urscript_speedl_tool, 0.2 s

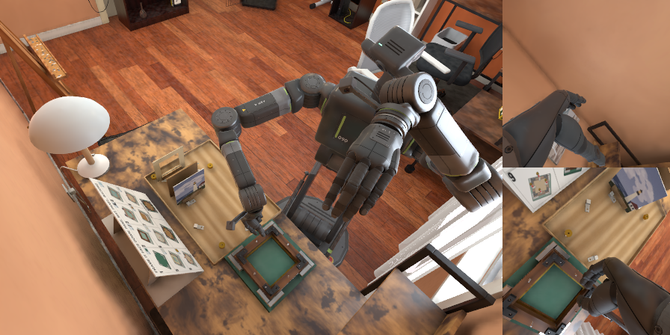R 114 1005 450, 55 77 -33, -51 62 59, 19, tips 15 30 124, 24 64 125, 6 64 126, -10 40 66, -21 39 60. L 185 435 267, -33 81 -49, 46 59 67, 96, tips 15 12 123, 21 -106 124, 4 -106 125, -13 -107 122, -28 -104 102. Base. Camera 1145, 7 81 59, 100 -8 0

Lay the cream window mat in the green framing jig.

speedl(in_tool([-0.020, -0.009, -0.211, -0.20, 0.01, 0.04]), a=5) # right
rq_move(211) # right
set_thumb([0.000, 0.002, 0.002]) # right
set_index([0.000, -0.001, -0.003]) # right
set_middle([0.000, -0.001, 0.000]) # right
set_ring([0.000, 0.000, 0.000]) # right
set_little([-0.001, 0.000, -0.006]) # right
speedl(in_tool([0.000, 0.000, 0.000, 0.00, 0.00, 0.00]), a=5) # left
rq_move(0) # left
set_thumb([0.000, 0.000, 0.000]) # left
set_index([0.000, 0.000, 0.000]) # left
set_middle([0.000, 0.000, 0.000]) # left
set_ring([0.000, 0.000, 0.000]) # left
set_little([0.000, 0.000, 0.000]) # left
set_base([0.000, 0.000, 0.00])
